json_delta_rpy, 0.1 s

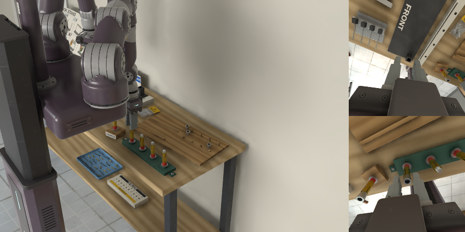R 286 70 850, -1 0 -100, -4 -100 0, 27. L 320 421 982, 0 0 -100, 34 -94 0, 27. Base. Camera -435 -1180 1749, 51 69 -52, 80 -60 0

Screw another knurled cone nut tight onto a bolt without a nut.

{"right": {"position": {"x": 2.2, "y": -0.5, "z": 6.2}, "rotation": {"roll": 0.1, "pitch": 0.0, "yaw": 0.6}}}
